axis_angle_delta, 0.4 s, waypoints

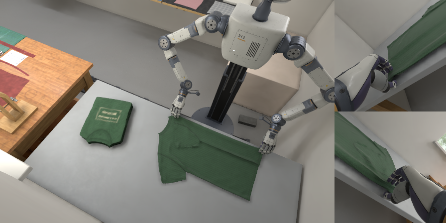R 391 -250 25, 38 3 -93, 92 7 38, 33, tips 15 23 125, 21 71 126, 4 71 125, -13 71 122, -27 73 109. L 372 357 25, 38 0 -93, -93 1 -38, 33, tips 15 -23 124, 21 -71 125, 4 -71 125, -13 -71 122, -27 -73 109. Base. Camera 1159 -1 1299, -50 -22 -84, -45 89 4

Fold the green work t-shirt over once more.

right position: -0.1 -0.1 1.6; rotation: 0.00 1.00 0.01 2.1; gripper: 5.1; thumb: 0.0 -0.9 0.0; index: 0.0 0.9 0.0; middle: 0.0 0.9 0.0; ring: 0.0 0.9 0.0; little: 0.0 0.9 0.0
left position: -0.1 0.1 1.6; rotation: -0.19 0.97 -0.11 2.1; gripper: 5.0; thumb: 0.0 0.9 0.0; index: 0.0 -0.8 0.0; middle: 0.0 -0.9 0.0; ring: 0.0 -0.9 0.0; little: 0.0 -0.8 0.0
base: 0.0 0.0 0.0
